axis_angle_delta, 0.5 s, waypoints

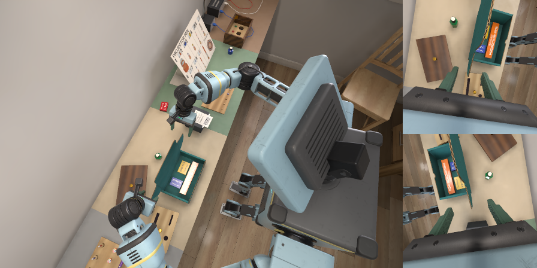R 524 -78 250, 0 34 -94, 100 0 0, 79. L 526 245 243, -1 -34 -94, -100 1 1, 53. Base. Camera 324 228 1098, 11 -36 -93, -93 -37 3

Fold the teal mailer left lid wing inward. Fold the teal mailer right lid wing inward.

right position: -0.2 0.8 -2.7; rotation: 0.94 -0.34 -0.07 0.3; gripper: 4.3
left position: -0.4 -0.4 -2.4; rotation: 0.02 -0.01 1.00 0.5; gripper: 4.0
base: 0.0 0.0 0.0
